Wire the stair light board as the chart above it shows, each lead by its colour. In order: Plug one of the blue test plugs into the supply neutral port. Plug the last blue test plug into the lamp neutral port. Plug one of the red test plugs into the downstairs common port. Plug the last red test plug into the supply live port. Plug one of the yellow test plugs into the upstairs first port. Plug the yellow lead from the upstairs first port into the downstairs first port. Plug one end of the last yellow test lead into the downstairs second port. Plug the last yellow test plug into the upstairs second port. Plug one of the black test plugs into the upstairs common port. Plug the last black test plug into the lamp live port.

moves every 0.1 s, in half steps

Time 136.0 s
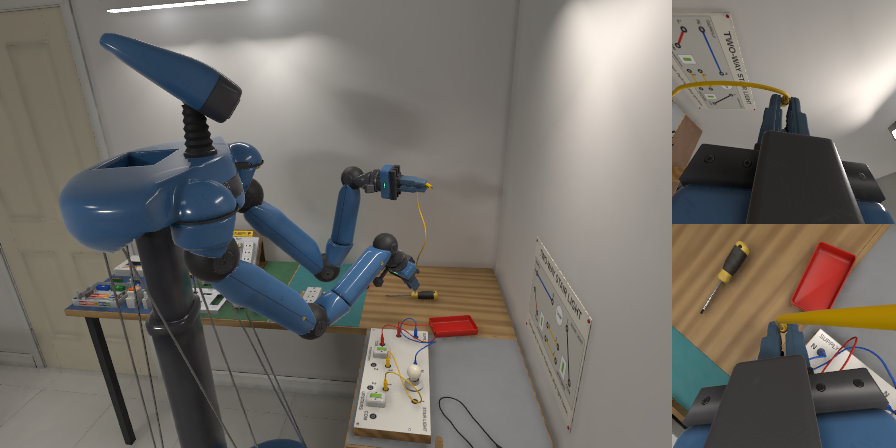C521 R555677556545582535561500421010e473660490 L560588544589504454494402481010e482660568

R483488441500502500500 L467582475532508502500
R481490436 L463588474533510503500
R480494433500502500500 L462588471533510503500
R478500432501502498500 L461588469535512504500
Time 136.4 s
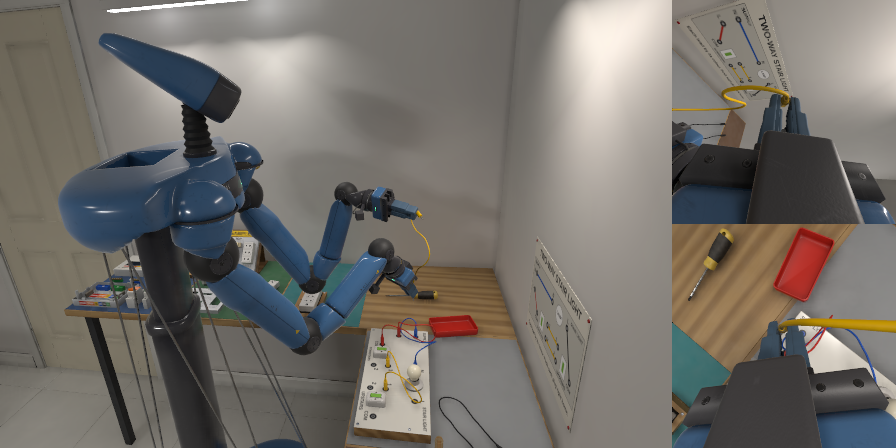C521 R551675542545582534560500420010e469666482 L552608537585518450493410457010e470669564

R477504430503502499500 L462586467535512504500
R475508429503502499500 L464584466533510503500
R473512428501502498500 L467580465533510503500
R474514426502504496500 L465580464535512504500
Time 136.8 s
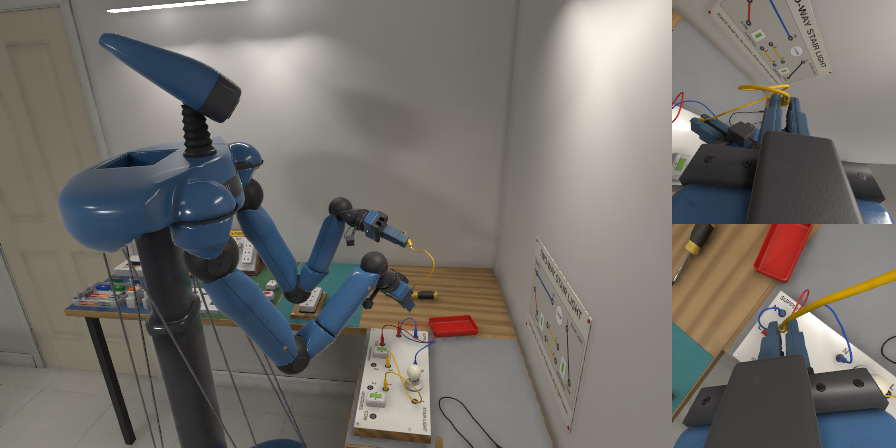C521 R546677526547581535559501419010e461673472 L544626530580533450491424435010e457675560

R474514426 L464580466535512504500
R473512428501502498500 L464582468533512505500
R475510429 L461582469533514505500
R475508431502502501500 L461580469533514505500
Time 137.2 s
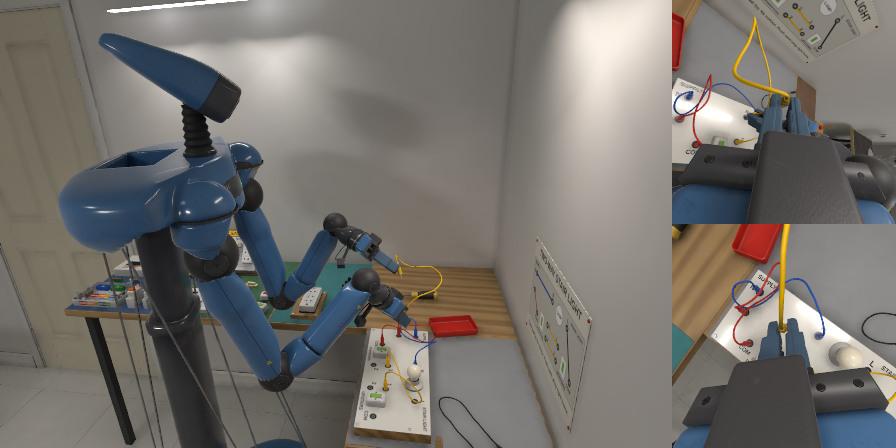C521 R540680509549580535558501418010e452677463 L536645522574548453485443419010e445679557

R475506431 L460580470533514505500
R476506434500502500500 L460580470531516504500
R477506436 L460580470531516504500
R479506437500502500500 L461578473533516505500
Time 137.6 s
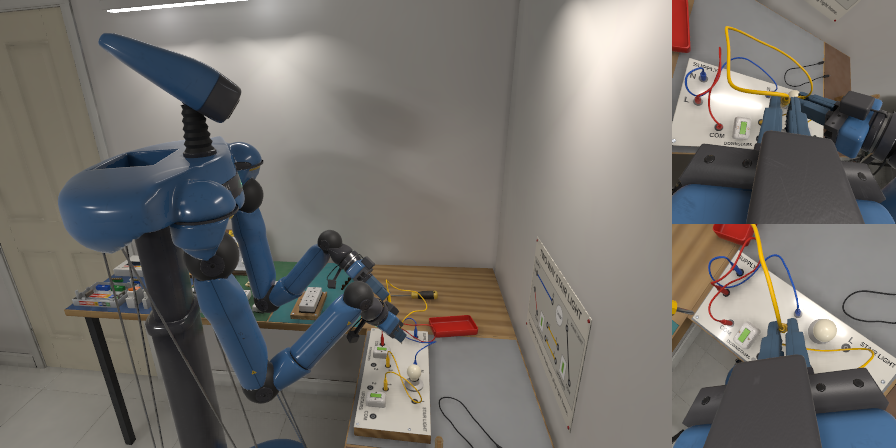C521 R534681495549580535557502418010e443680457 L527663516567561458477464410010e433681558

R480506440500504500500 L463574474531516504500
R481506442498504499500 L468574474531516504500
R480504444498504499500 L470572474532518502500
R480504448498504499500 L470574474530518502500
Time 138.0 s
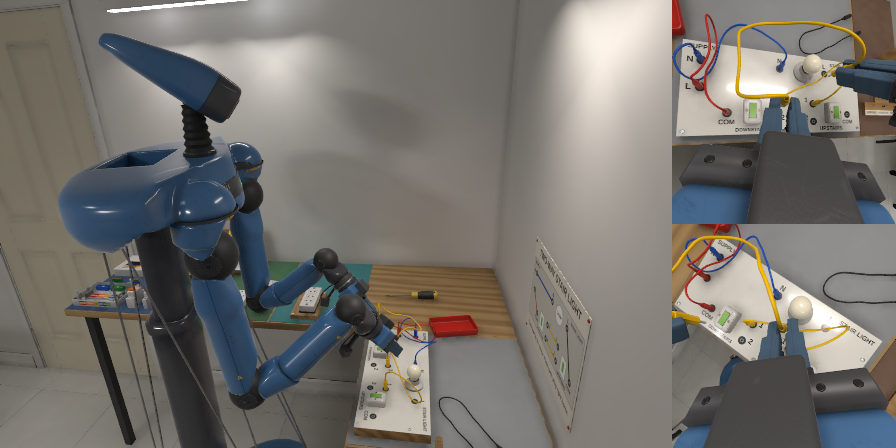C521 R530682482551579534554501416010e436681453 L520679510561572466465486407010e425681559

R482506454 L471576477528516501500
R487504464497502501500 L477576482523514501500
R490502476498502499500 L483572489515510500500
R496502488498502499500 L492560494506504500500
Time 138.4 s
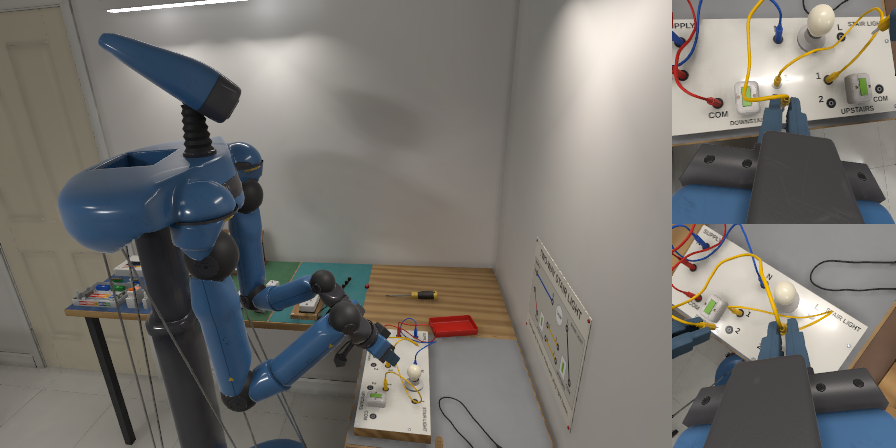C521 R527683475551580532553500415010e431681452 L515696506558577472457500410010e420681563

R499500497 L496546500
L500524500
L500506500
L500500500
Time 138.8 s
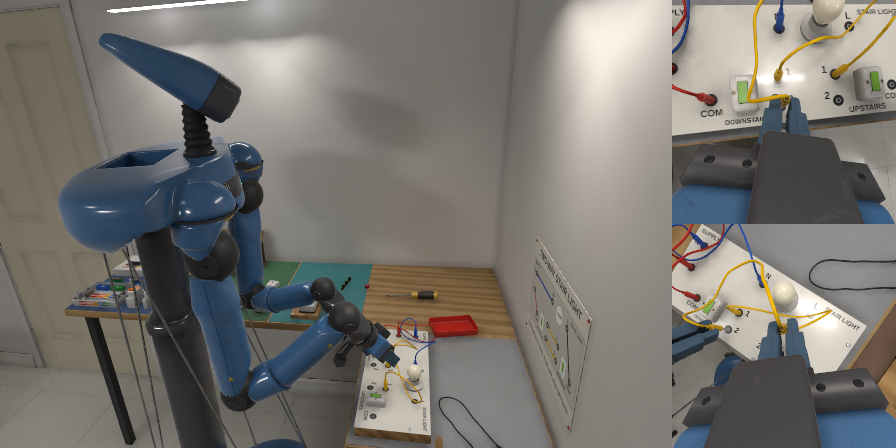C521 R527683475551580531553499415010e431681452 L515701506557577472457500410010e418681564

hold
hold
hold
L500506500499500502500
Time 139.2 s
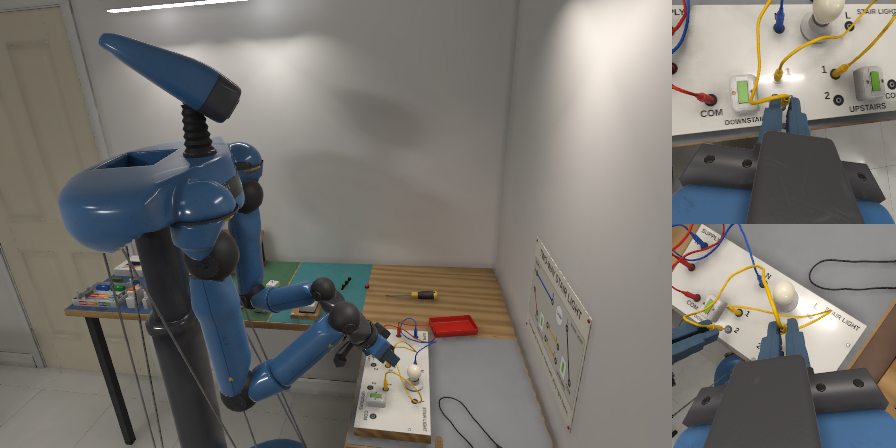C521 R527683475551580531553499415010e431681452 L515701506557577472457499410010e418681564

L498514499
L498516499499500502500
L500516500
L499516502
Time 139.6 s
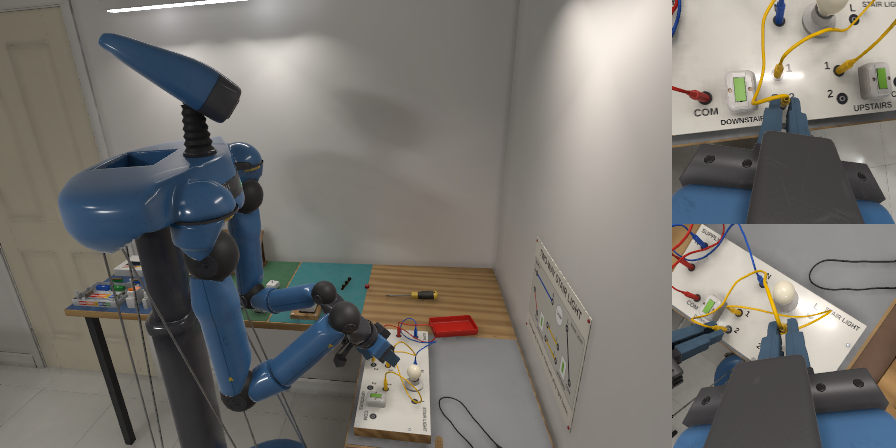C521 R527683475551580531553499415010e431681452 L515705506556578472457498410010e418681564

L499516502
L500510500
hold
hold
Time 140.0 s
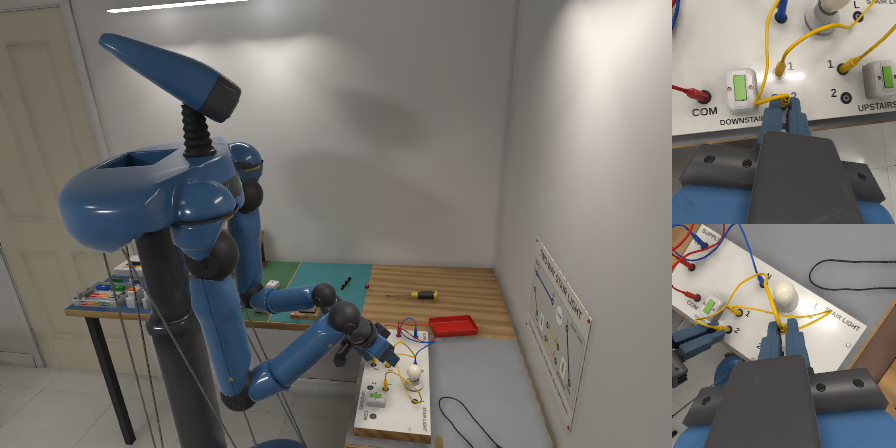C521 R527683475551580531553499415010e431681452 L515706507557577472457499410010e417681565

L497512501500500504500
L497522503502500505500
L495528502504502506500
L494532504503500508500
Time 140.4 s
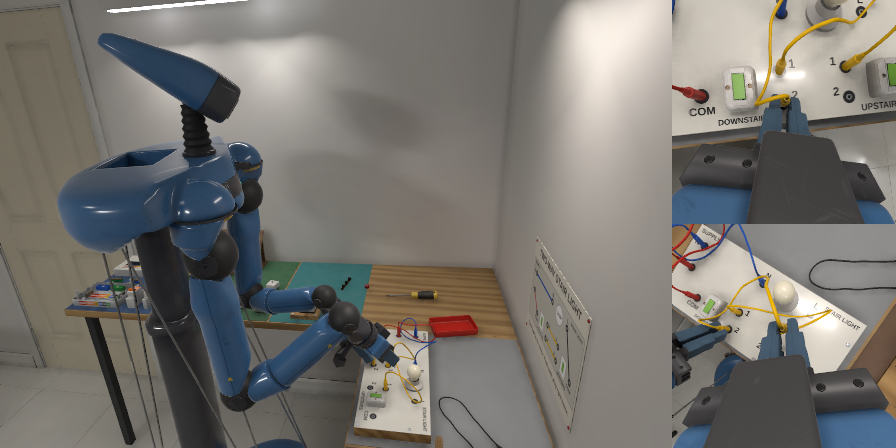C521 R527683474552580531553499415010e431681452 L515709507556578472457499410010e417681565

L494532504
L494526504503500508500
hold
hold
L497510501502500505500
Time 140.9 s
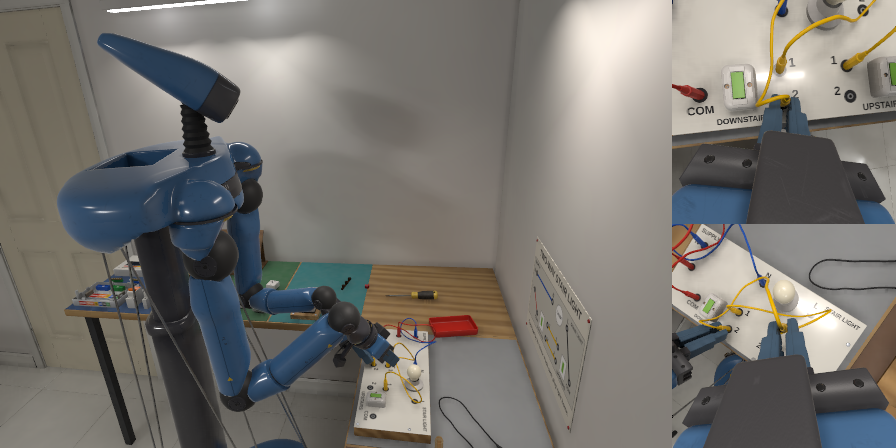C521 R527683474552580531553499415010e431681452 L515709507556578472457498410010e416681565

L500498500499500502500
L500496500
L500496500500500500500
hold
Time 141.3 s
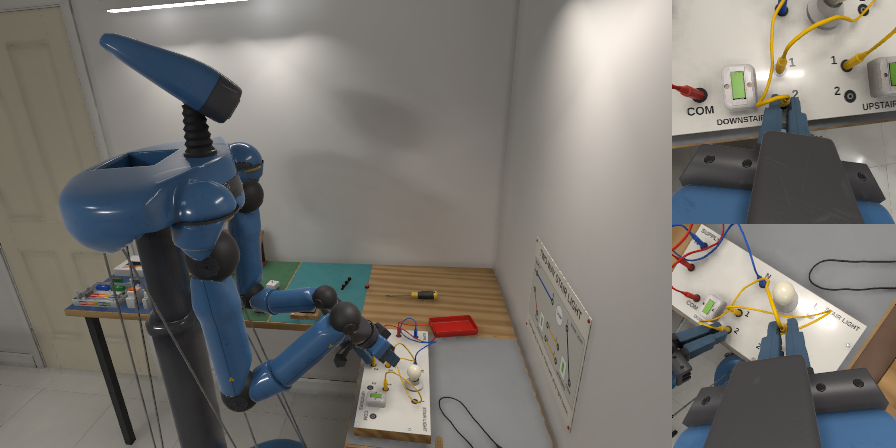C521 R527683475551580531553499415010e431681452 L515709507555578472457498410010e417681565

hold
hold
L500496500499500497510
L500496500499500497509
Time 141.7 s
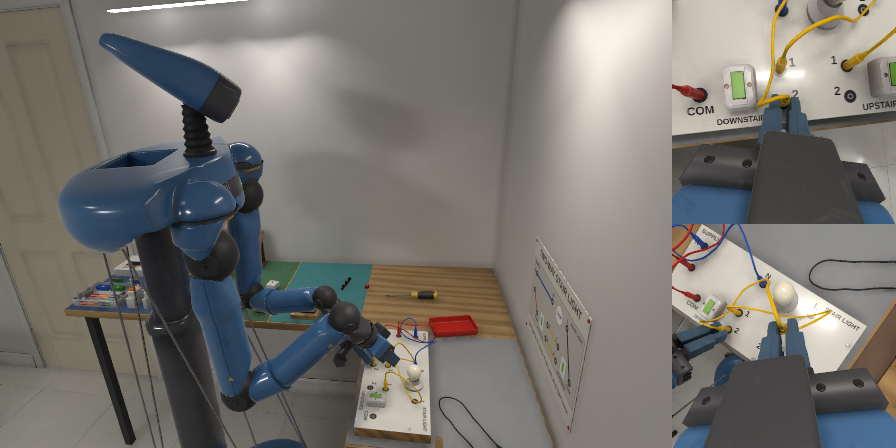C521 R527683475551580531553499415010e431681452 L515709507556578472457498410010e416681565

hold
hold
L497496501
L491478505
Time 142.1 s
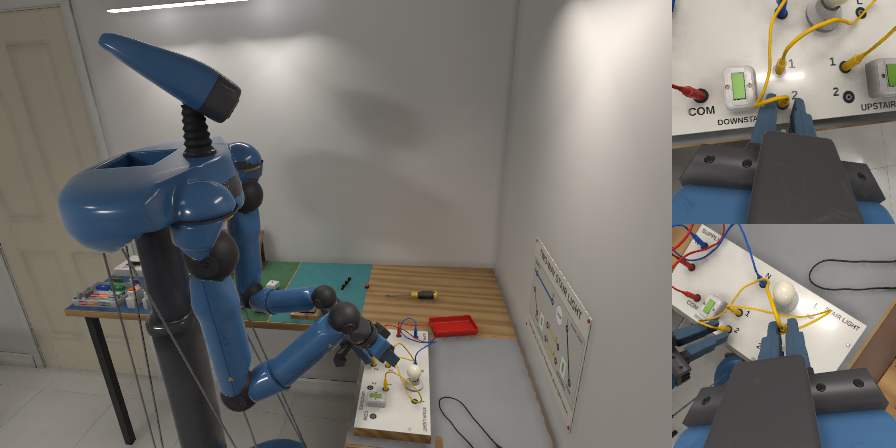C521 R527683475551580531553499415010e431681452 L515708507557577472457498410020e416681565

L484456508501500503500
R497500501 L478434510502502501500
R492500503500504500500 L479422515499504497500
R481502509500510500500 L490430520496510488500
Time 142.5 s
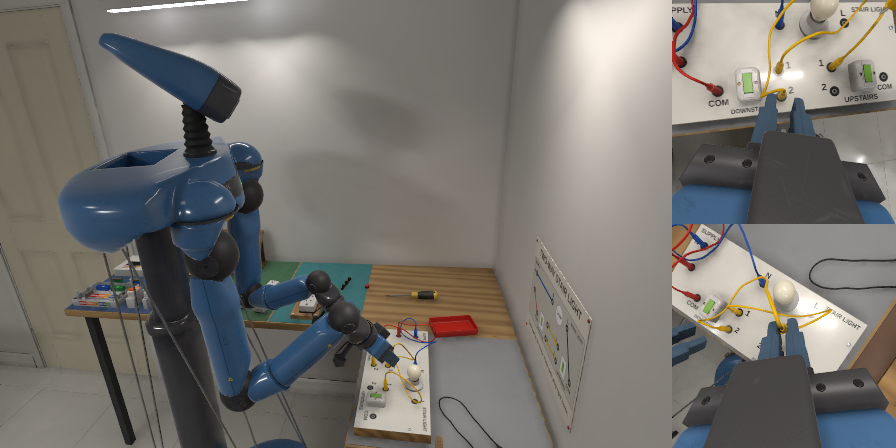C521 R527683475552580531552499414010e430681452 L511694509556577471456498410019e416681565

R466506518500514500500 L502448522495518481500
R453510524501516503500 L508466523494522478500
R451512525501516503500 L510480524493520475500
R456522523499516502500 L513508521495518476500
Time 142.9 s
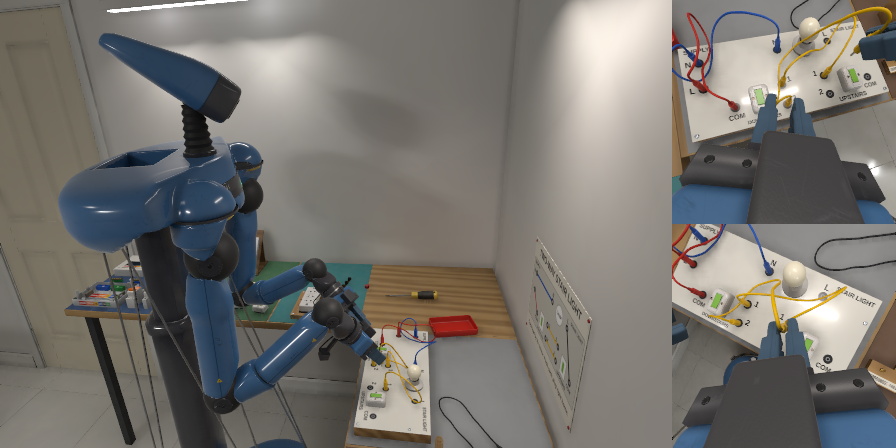C521 R518685479554580525541500409010e420681450 L512686514563566459443503418019e408679567

R464534518498514504500 L513538516498516480500
R478546512500510504500 L509550510500510485500
R489554506501506503500 L504546506501506492500
R495552502 L501526503
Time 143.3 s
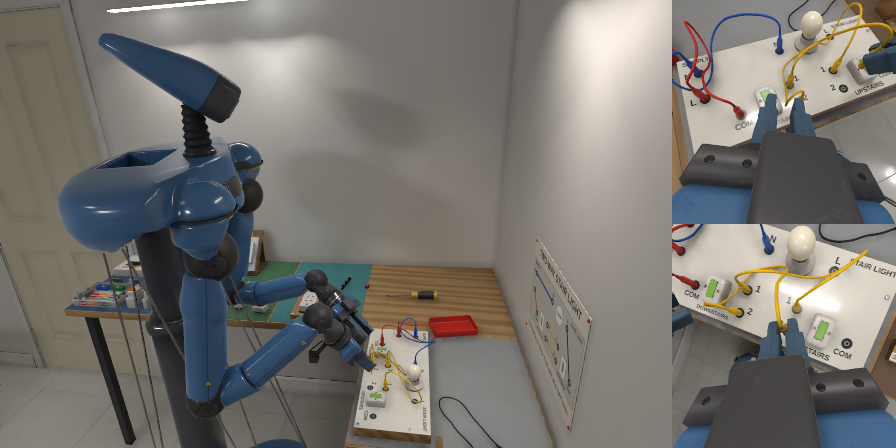C521 R512695482554582520533501406010e412679446 L514695517566558453437509423019e400678567

R497542501 L499508502
R500524500
hold
hold
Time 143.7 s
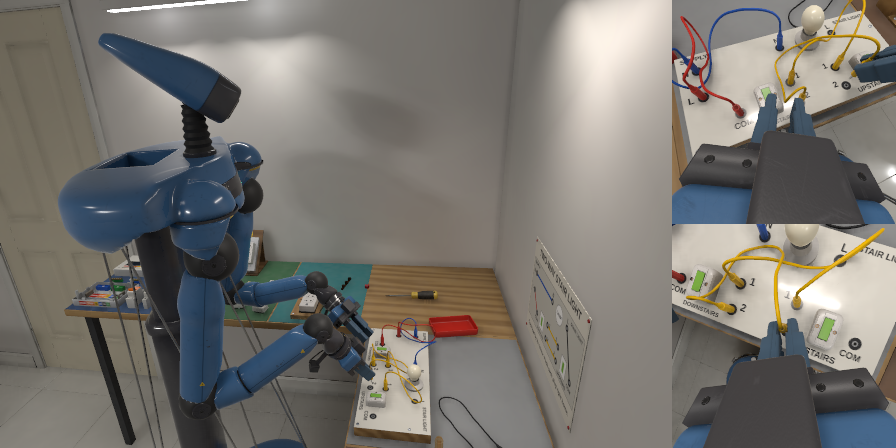C521 R512701482554582520533501406010e409679445 L514696517566558452436509423019e400678567

hold
hold
R497506501494502508500
R496514500492502514500
R497518501495500511500
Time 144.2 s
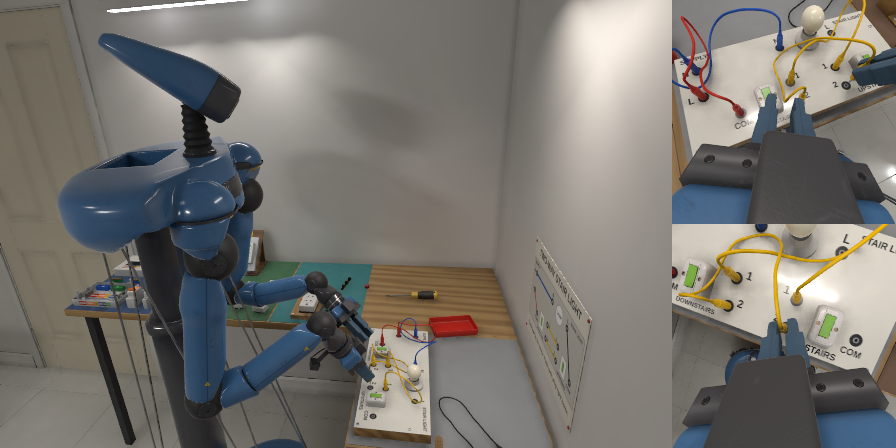C521 R511703483549586516533499405010e412679446 L514696517566558453436509423019e400678567

R500516500
R498516499
R498518499
hold
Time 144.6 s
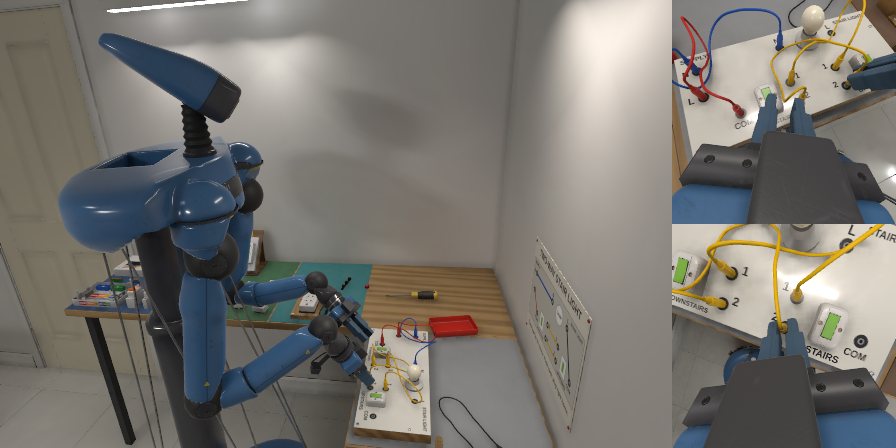C521 R511706483549586516533499406010e412679446 L514696517566558453436509423019e400678567

hold
hold
R498512499498500504500
R496522498498500506500
R494528498498500506500
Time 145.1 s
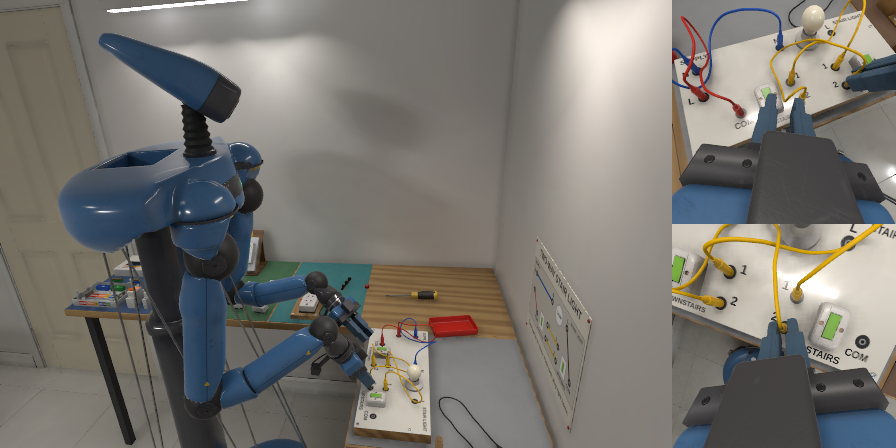C521 R511708483548586516533499406010e412679446 L514696517566558453436509423019e400677567

R493532497499500508500
R494530498
hold
hold
R498510499498500504500
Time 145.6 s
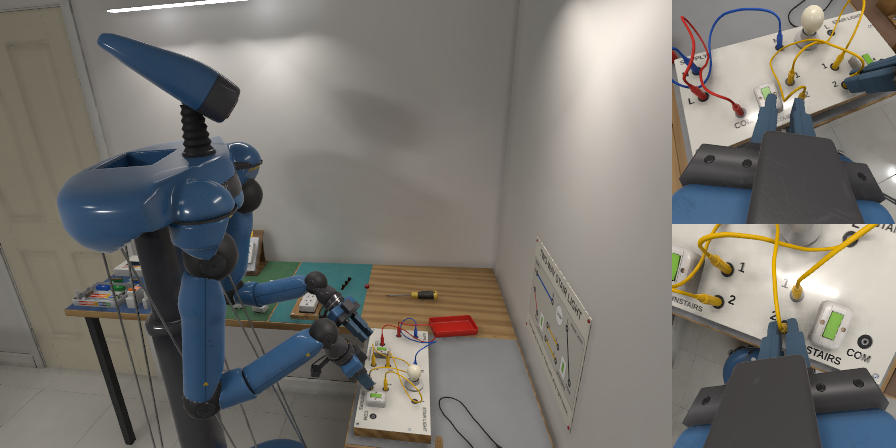C521 R511709482548586516533500405010e411679446 L514696517566558452436510423019e400677567

R500498500500500500500
R500496500
hold
hold
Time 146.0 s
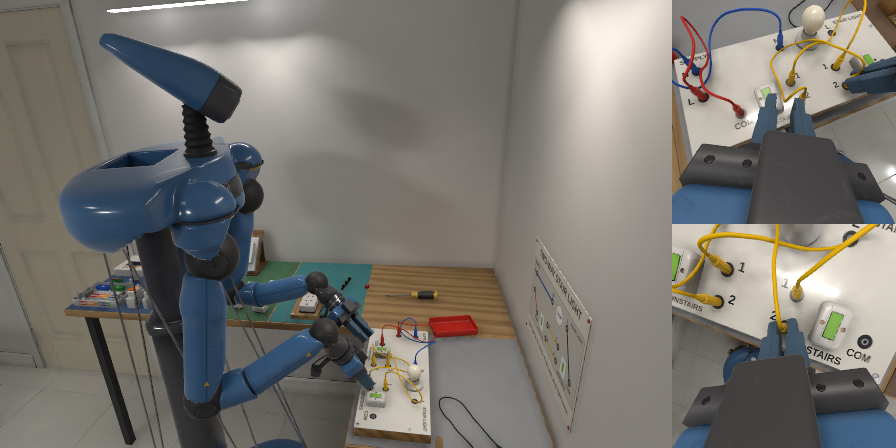C521 R511709482547587516533500406010e411679446 L514696517566558453436509423019e400678567

hold
L500500500
hold
R499496502501500498510
R499496502501500498509
hold
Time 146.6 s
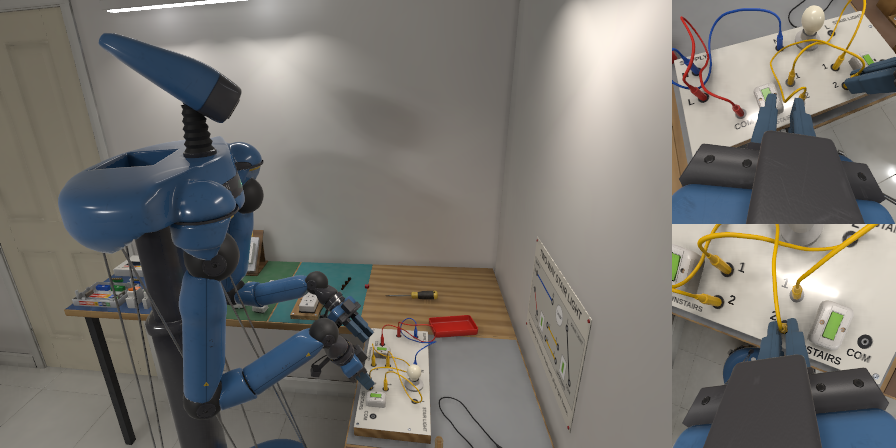C521 R511709482548586516533500405010e411679445 L514696517566558453436509423019e400678567

hold
R498496499 L497498503
R493476497 L485488511
R488452493497500501500 L473474519
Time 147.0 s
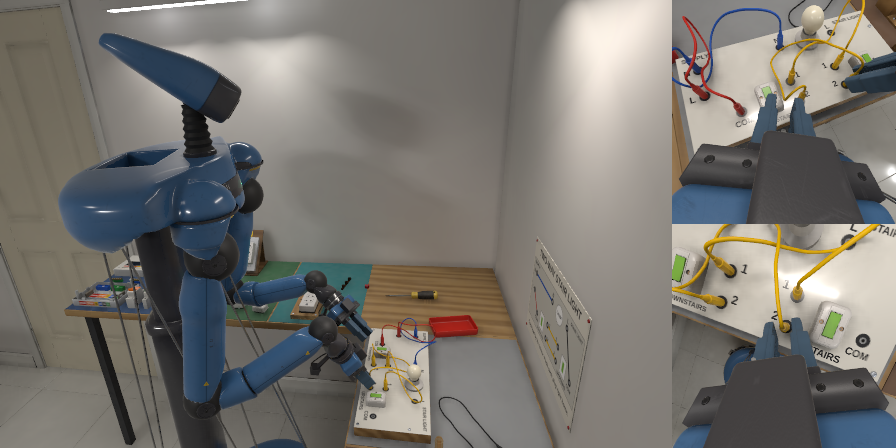C521 R511706482548586516533500405019e411679445 L513695518566558452436509423019e398677567

R488434486493498501500 L467462527
R494428482488492504500 L469458528501498503500
R512448477481486505500 L488466519500498504500
R529474471474482504500 L510476508500498504500
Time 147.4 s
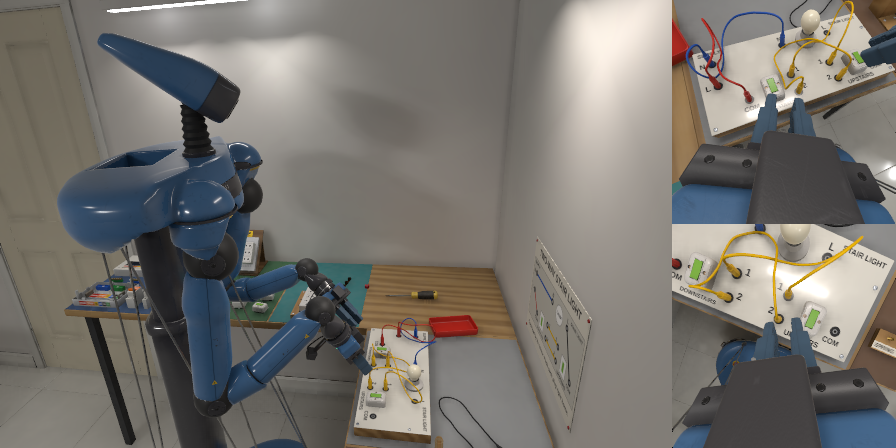C521 R510692479546588511538492408019e419681449 L507686523566559453437509423019e394676566

R539492469472478506500 L523482501500496504500
R543496470471478507500 L528484496502496505500
R541498469473478508500 L526486494502496505500
R540500467474476506500 L526486494500496504500
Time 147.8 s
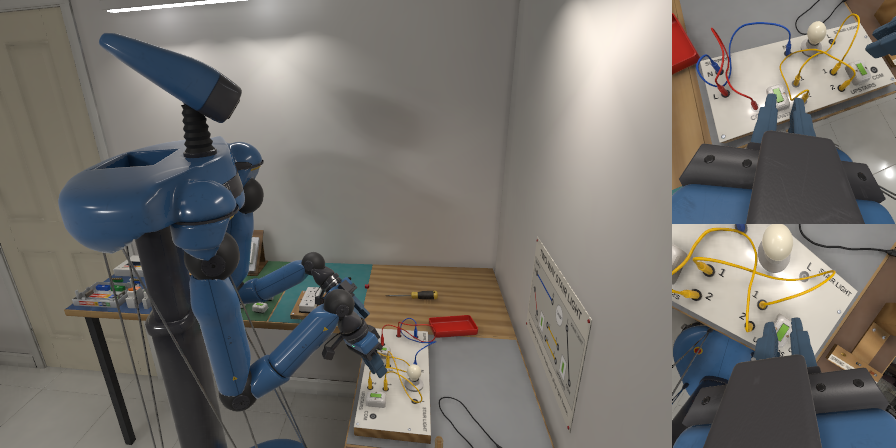C521 R519691472540592499554475420019e431681453 L512683523565562456439507421019e403678565

R542500468474476506500 L528486494500496504500
R544498466475478509500 L528486496502496505500
R545498465475478509500 L528486494501496507500
R545500465475476507500 L531484493500494506500
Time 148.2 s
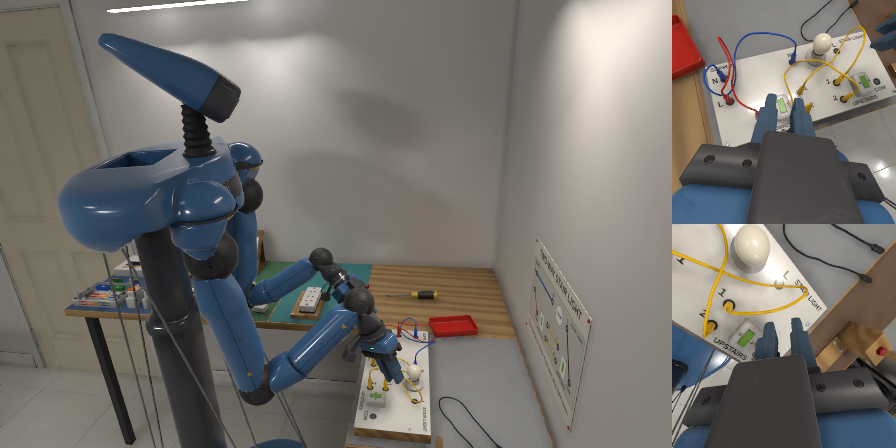C521 R529691464536593488569465437019e443680456 L519680522563565458441505419019e414680562

R545502465475476509500 L528484494500494504500
R545504465475476509500 L526484494502496505500
R547504465476476510500 L528484494502496505500
R547506465476478512500 L528486494502496505500
